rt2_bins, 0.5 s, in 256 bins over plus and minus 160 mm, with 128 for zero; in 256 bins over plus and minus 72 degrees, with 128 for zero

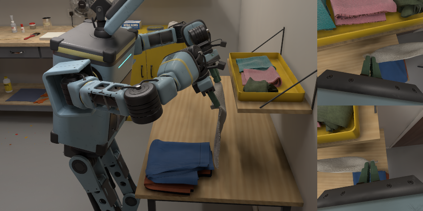R 493 -106 1154, 46 11 -88, 22 -98 0, 5. L 483 133 1152, 43 -17 -89, -36 -93 0, 4. Base. Camera 547 -1255 1717, -21 87 -45, 98 21 -4

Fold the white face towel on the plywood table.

0 99 133 155 127 133 128 239 108 135 155 130 133 125 253 128 128 128
